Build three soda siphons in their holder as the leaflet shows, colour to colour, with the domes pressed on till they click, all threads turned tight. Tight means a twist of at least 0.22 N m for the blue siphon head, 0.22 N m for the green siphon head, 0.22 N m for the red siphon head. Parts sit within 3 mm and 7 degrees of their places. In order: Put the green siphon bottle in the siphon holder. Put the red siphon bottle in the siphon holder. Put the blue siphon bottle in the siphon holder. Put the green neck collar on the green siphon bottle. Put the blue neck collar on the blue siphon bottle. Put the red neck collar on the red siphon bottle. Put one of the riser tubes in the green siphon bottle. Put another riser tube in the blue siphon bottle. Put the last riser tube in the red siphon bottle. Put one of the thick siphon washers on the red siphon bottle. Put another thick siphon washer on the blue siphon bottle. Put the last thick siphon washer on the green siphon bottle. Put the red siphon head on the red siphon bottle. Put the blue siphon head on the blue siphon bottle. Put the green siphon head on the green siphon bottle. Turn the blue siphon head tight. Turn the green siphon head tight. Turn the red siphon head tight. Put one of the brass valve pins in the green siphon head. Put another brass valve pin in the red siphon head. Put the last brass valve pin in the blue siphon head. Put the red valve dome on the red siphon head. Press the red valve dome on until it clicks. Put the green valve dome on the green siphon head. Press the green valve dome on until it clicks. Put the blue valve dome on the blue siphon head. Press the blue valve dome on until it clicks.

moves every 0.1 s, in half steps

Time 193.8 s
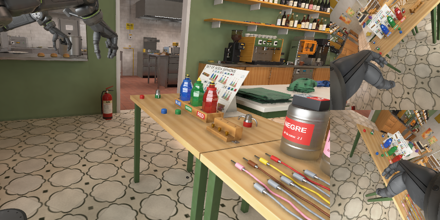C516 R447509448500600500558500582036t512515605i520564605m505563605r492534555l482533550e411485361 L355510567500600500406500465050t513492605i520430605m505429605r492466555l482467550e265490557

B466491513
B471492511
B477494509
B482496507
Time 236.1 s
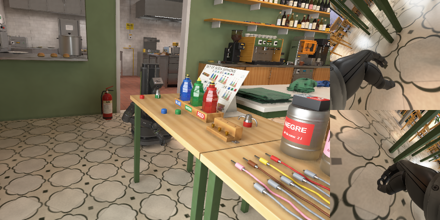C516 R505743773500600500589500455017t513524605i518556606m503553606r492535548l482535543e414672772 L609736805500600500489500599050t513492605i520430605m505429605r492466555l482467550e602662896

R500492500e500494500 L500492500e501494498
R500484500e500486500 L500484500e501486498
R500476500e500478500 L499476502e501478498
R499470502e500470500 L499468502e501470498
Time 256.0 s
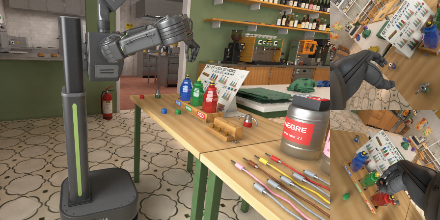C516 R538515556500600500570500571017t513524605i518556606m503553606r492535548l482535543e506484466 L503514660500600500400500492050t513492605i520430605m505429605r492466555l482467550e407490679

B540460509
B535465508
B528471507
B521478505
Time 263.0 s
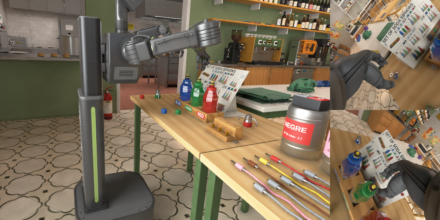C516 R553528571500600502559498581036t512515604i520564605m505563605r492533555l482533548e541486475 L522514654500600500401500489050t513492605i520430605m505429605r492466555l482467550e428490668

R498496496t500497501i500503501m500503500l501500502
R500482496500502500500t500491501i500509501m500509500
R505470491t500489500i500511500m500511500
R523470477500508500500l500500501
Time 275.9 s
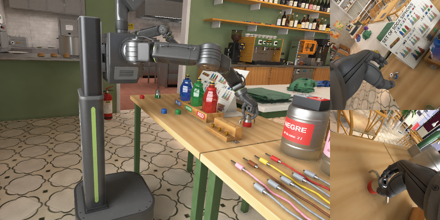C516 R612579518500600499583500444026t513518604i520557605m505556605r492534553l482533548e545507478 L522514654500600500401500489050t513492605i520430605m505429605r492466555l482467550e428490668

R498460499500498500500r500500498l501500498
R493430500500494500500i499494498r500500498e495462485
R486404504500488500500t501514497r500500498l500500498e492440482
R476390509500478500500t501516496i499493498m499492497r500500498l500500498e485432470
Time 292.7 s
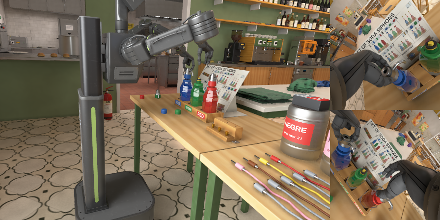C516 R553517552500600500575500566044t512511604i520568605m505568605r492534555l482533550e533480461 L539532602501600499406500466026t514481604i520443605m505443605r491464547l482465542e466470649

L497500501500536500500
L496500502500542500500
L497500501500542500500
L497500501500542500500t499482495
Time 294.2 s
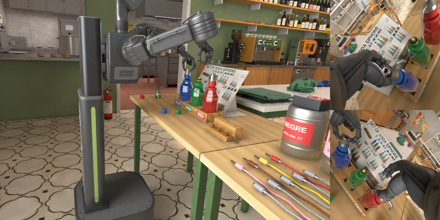C516 R553517553500600500575500566044t512511604i520568605m505568605r492534555l482533550e533480461 L539532602500600499400500504030t514483604i520440606m505440605r491464547l482465542e461475655

L495446513t499507500i500492500m500492500r500501503l500501503
L491436532t499505500i500493500e467484508
L484448563t499503500r500501506l501502505e448496521
L478466592t499501500l501501502e437514532
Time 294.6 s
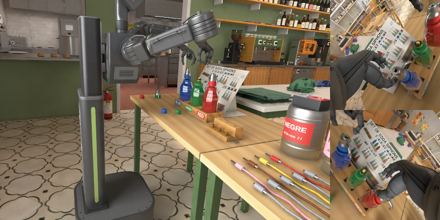C516 R553517552500600500575500566044t512511604i520568605m505568605r492534555l482533550e533480461 L538522607500600499400500504043t514489604i520433606m506433605r491465551l482466546e455473657

L476482611l500500501e431530538
L474490619r500500502l500500501e432536536
L473492621e435536531
L472492618503500499500e441536525
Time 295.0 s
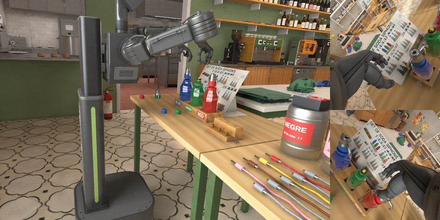C516 R553517553500600500575500566044t512511604i520568605m505568605r492534555l482533550e533480461 L533519628501600498400501504044t513489604i520432606m506433605r491465554l482467548e442478663

L474492619r500500501l501500501e447532520
L475492617l501500501
L475492613502500501500r500501501l500500501
L477494602l500500501
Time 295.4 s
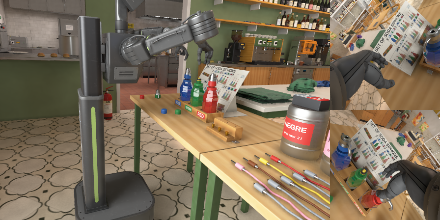C516 R553517553500600500575500566044t512511604i520568605m505568605r492534555l482533550e533480461 L529518649501600499400501504044t513489604i520432606m506433605r491466555l482467549e433484667

L482494582l500500501
L487496557
L492496530
hold
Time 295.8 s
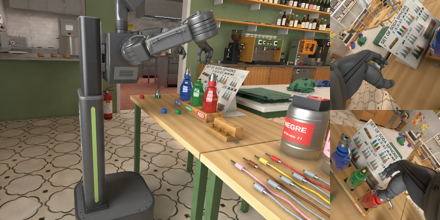C516 R553517553500600500575500566044t512511604i520568605m505568605r492534555l482533550e533480461 L527518661501600499400501504044t513489604i520432606m506433605r491466556l482467550e430487668

hold
hold
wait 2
L499498497
L500498496
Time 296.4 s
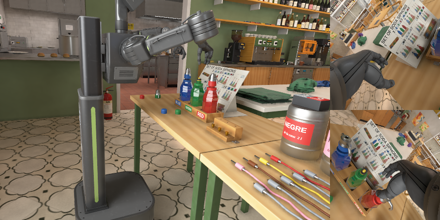C516 R553517553500600500575500566044t512511604i520568605m505568605r492534555l482533550e533480461 L527517661500600499400500504044t513489604i520432606m506433605r491466556l482467550e430487668

hold
hold
hold
B500501500
B498508500
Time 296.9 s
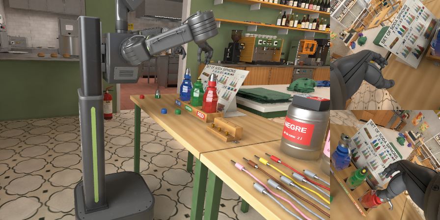C516 R553517553500600500575500566044t512511604i520568605m505568605r492534555l482533550e533480461 L527517661500600499400500504044t513489604i520432606m506433605r491466556l482467550e430487668

B494520500
B489534499
B486546499
B484553499
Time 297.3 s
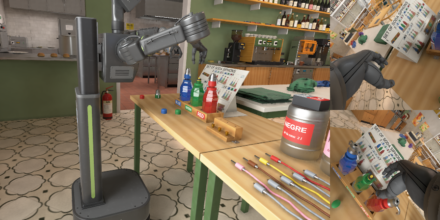C516 R544517563500600500575500566044t512511604i520568605m505568605r492534555l482533550e524480472 L518517671500600500400500504044t513489604i520432606m506433605r491466556l482467550e421487678

B484555499
B484553499
B486547499
B489537500
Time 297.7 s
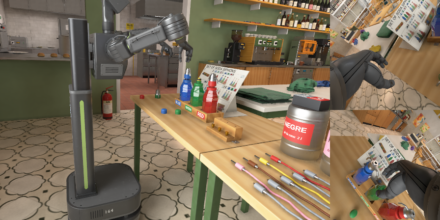C516 R528517582501600500576500565044t512511604i520568605m505568605r492534555l482533550e508480490 L502518690501600499400501505044t513489604i520432606m506433605r491466556l482467550e406487697

B493524500
hold
hold
hold
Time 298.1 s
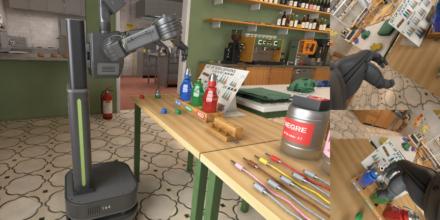C516 R524517586500600500576500565044t512511604i520568605m505568605r492534555l482533550e504480494 L499518695501600499400501505044t513489604i520432606m506433605r491466556l482467550e402487701

hold
hold
hold
hold
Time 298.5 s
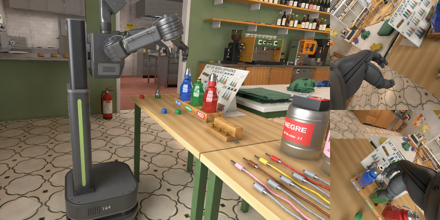C516 R524517586501600500576500565044t512511604i520568605m505568605r492534555l482533550e504480494 L498517695501600499400501505044t513489604i520432606m506433605r491466556l482467550e402487701

hold
hold
hold
hold
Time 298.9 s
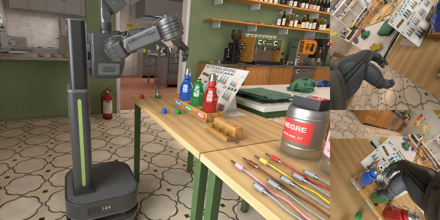C516 R524517586500600500576500565044t512511604i520568605m505568605r492534555l482533550e504480495 L499517694500600499400500505044t513489604i520432606m506433605r491466556l482467550e402487701

E498500
E481503
E455507
E431510
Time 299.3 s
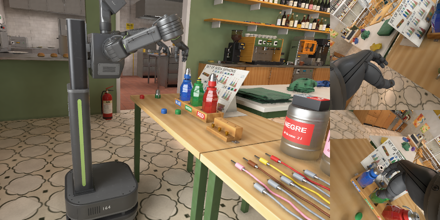C516 R524517586500600500576500565044t512511604i520568605m505568605r492534555l482533550e504480494 L499517694500600499400500505044t513489604i520432606m506433605r491466556l482467550e402487701

E426511
E443508
hold
hold
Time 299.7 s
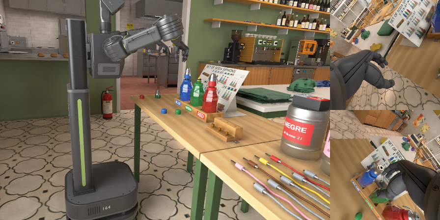C516 R524517586500600500576500565044t512511604i520568605m505568605r492534555l482533550e504480494 L499517694500600499400500505044t513489604i520432606m506433605r491466556l482467550e402487701

hold
hold
hold
hold
R492508511500490500500t501499500i500501500m500501500
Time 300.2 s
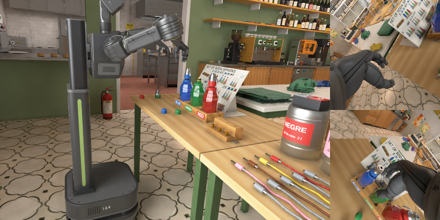C516 R524517586500600500576500566044t512511604i520568605m505568606r492534555l482533550e504480494 L499517694500600499400500505044t513489604i520432606m506433605r491466556l482467550e402487701

R485516526500478500500t501493500i500507500m500507500
R479526539500466500500t500492500i500507500m500508500
R475530546500460500500
R475534548500456500500i500502500
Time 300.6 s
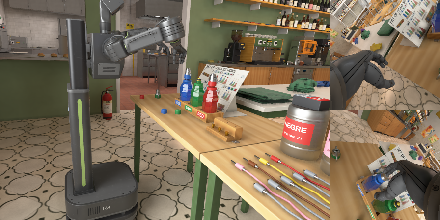C516 R521522593501600499560500580058t512504604i520574605m505575606r492534555l482533550e507482498 L499517694500600499400500505044t513489604i520432606m506433605r491466556l482467550e402487701

R475534550502456500500
R475534550502456500500
R473532550502456500500e519514538
R473532550500456500500e519512542
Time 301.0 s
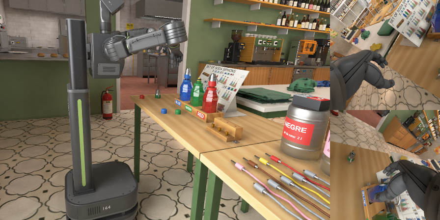C516 R516528603500600500536500593059t512503604i520575605m505575605r492534555l482533550e511485504 L499517694500600499400500505044t513489604i520432606m506433605r491466556l482467550e402487701

R473534548500456500500e519514542
R475534548502456500500
R475534548502456500500
R475534550502456500500
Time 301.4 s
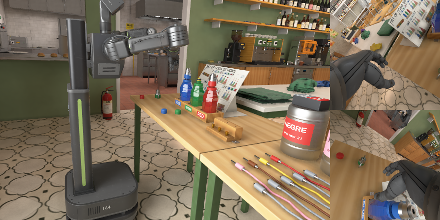C516 R512535612500600500509500600059t512503604i520575605m505575605r492534555l482533550e514488513 L499517694500600499400500505044t513489604i520432606m506433605r491466556l482467550e402487701

R473534550500456500500
R473532550502458500500
R473532550502458500500
R473532550502456500500
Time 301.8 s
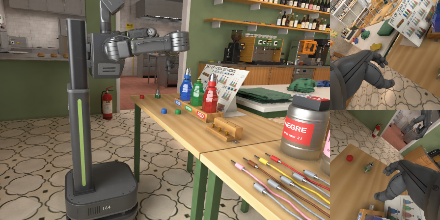C516 R507541621500600500483500598059t512503604i520575605m505575605r492534555l482533550e517493523 L499517695500600499400500505044t513489604i520432606m506433605r491466556l482467550e402487701

R475534548500456500500
R475534548500456500500
R475534548500456500500e501536571
R473534548502456500500e497534573
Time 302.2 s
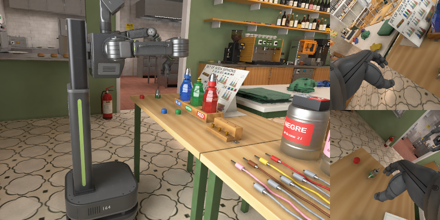C516 R503547630500600499456501590059t512503604i520575605m505575605r492534555l482533550e518500535 L499517695500600499400500505044t513489604i520432606m506433605r491466556l482467550e402487701

R475534548502456498500
R473534550502456498500
R475530550500458500500
R473532548500458500500
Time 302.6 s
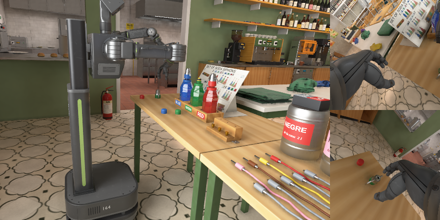C516 R498553640500600499434500575059t512503604i520575605m505575605r492534555l482533550e516506548 L499517695500600499400501505044t513489604i520432606m506433605r491466556l482467550e402487701

R473532548500456500500
R475534548502456498500
R475534548502456500500
R475542546502460500500
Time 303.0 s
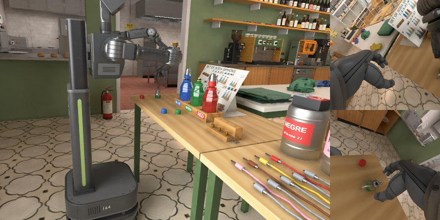C516 R494560649499600500416500554059t512503604i520575605m505575605r492534555l482533550e511513563 L499517695500600499400500505044t513489604i520432606m506433605r491466556l482467550e402487701

R476548540500464500500
R483550527500474498500
R489544514500486498500e473516536
R495528503
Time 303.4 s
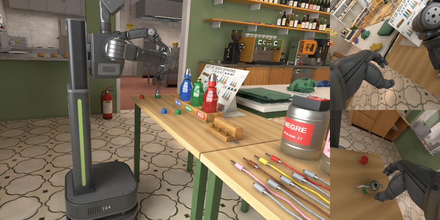C516 R491568654500600499409500541059t512503604i520575605m505575605r492534555l482533550e504518574 L499518695500600499400501505044t513489604i520432606m506433605r491466556l482467550e402487701

hold
hold
hold
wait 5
R499498494
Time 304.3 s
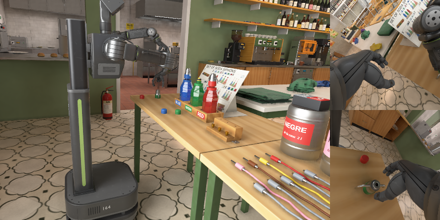C516 R491569654500600500409500541059t512503604i520575605m505575605r492534555l482533550e503518574 L499518695500600499400501505044t513489604i520432606m506433605r491466556l482467550e402487701

hold
hold
hold
hold
R498510498500498500500t500507500i500495500m500495500
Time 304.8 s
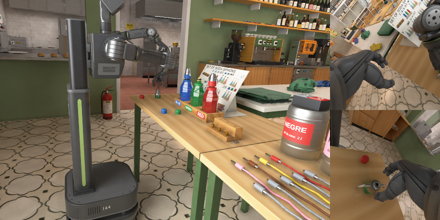C516 R491569654500600500409500541059t512503604i520575605m505575605r492534555l482533550e504518574 L499517695500600499400501505044t513489604i520432606m506433605r491466556l482467550e402487701

R498522498
R498536498m500495500
R498542498t500505500i500495500m500495500
R498542498t500505500i500495500m500495500
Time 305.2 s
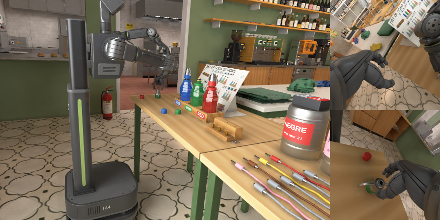C516 R491576654500600500408500540045t512511604i520568605m505569606r492534555l482533550e502521575 L499518695500600499400501505044t513489604i520432606m506433605r491466556l482467550e402487701

R498532498i500495500m500495500
R498518498t500504500i500495500m500494500
Rt500504500i500495500m500494500
Rt500504500i500495500m500494500
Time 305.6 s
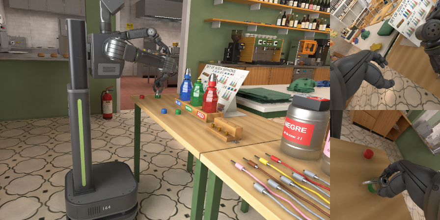C516 R491579654500600500408500540033t512516604i520562605m505561606r492534555l482533550e501524575 L499517695500600499400501505044t513489604i520432606m506433605r491466556l482467550e402487701

Rt500504500i500494500m500494500
Rt500503500i500494500m500494500
Rt500501500i500494499m500500499
R499500496t501504499i499498499m500498498
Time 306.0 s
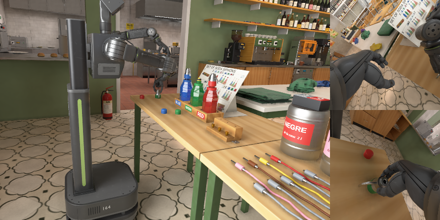C516 R491579654500600500408500540028t512517604i521557605m505558605r492534555l482533550e501524575 L499517695500600499400501505044t513489604i520432606m506433605r491466556l482467550e402487701

Rt501512498i499496499m500495498r500500498l500501499
Rt502517496i499494498m500492497l501500498
R498496498t501512498i499494499m500494499r500500497l501500498
R498488498t501513497i499493498m500493498l501500498
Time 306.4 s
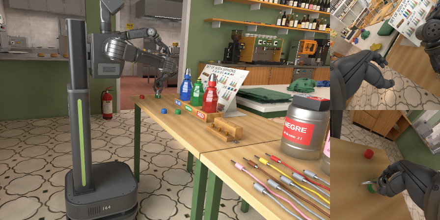C516 R491579654500600500408500540026t513519604i520558605m506557605r492534553l483533548e501524575 L499518695500600499400500505044t513489604i520432606m506433605r491466556l482467550e402487701

R498478498r500500498l500500498
R498464498r500500498l500500498
R498456498502498500500t501514497r500500498l500500498
R499458496t501515497m499493498r500500498
